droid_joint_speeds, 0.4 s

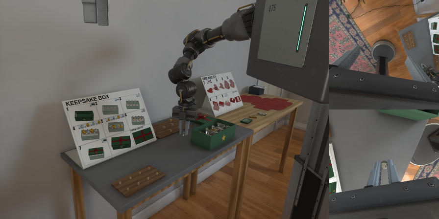R joints 63 67 -109 121 -55 -31 73, 295 -402 109, 1 0 -100, -90 44 0, 16. L joints 129 6 -116 72 -84 43 150, 570 118 574, 1 0 -100, 0 -100 0, 110. Torso joints 879. Base. Camera 484 586 546, -9 -95 -31, -100 9 3

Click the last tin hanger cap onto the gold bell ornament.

[-0.29, 0.63, -0.07, 0.05, 0.54, 0.04, -0.96, 1.00, 0.00, 0.00, 0.00, 0.00, 0.00, 0.00, 0.00, 0.00, 0.000, 0.000, 0.000, 0.000]
